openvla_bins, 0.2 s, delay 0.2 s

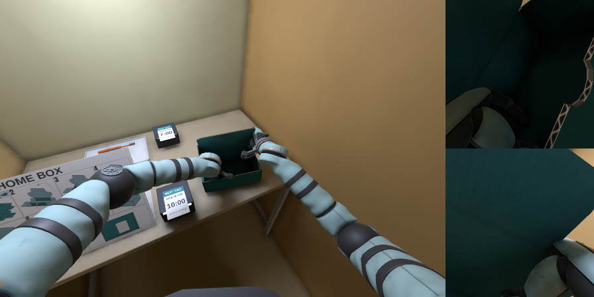R 109 -35 710, -25 21 94, 11 -96 24, 30, tips 12 18 105, 17 60 105, 3 61 105. L -24 115 774, 0 71 71, -12 70 -70, 25, tips 13 -20 104, 17 -56 104, 3 -59 104. Base. Head -2 40. Camera 1439, 0 -72 -69

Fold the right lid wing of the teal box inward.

138 126 128 127 127 129 94 128 128 128 128 128 128 128 128 128 128 131 131 128 128 128 84 128 129 128 128 128 128 128 128 128 128 128 128 128 128
